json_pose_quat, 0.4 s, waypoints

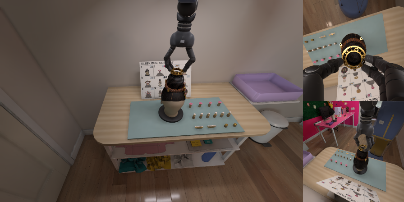R 762 -5 365, 0 0 -100, 7 100 0, 54, tips 0 -40 177, 15 40 178, -15 34 178. Base. Camera 139 14 658, 73 15 -66, 20 -98 0
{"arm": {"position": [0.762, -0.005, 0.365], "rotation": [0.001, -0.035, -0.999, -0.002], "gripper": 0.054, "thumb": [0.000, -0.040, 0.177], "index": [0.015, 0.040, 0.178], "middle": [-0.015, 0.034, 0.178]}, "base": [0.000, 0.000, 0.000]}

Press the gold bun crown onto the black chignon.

{"arm": {"position": [0.762, -0.005, 0.357], "rotation": [0.002, -0.028, -1.000, -0.002], "gripper": 0.039, "thumb": [0.000, -0.032, 0.175], "index": [0.015, 0.033, 0.177], "middle": [-0.015, 0.027, 0.176]}}
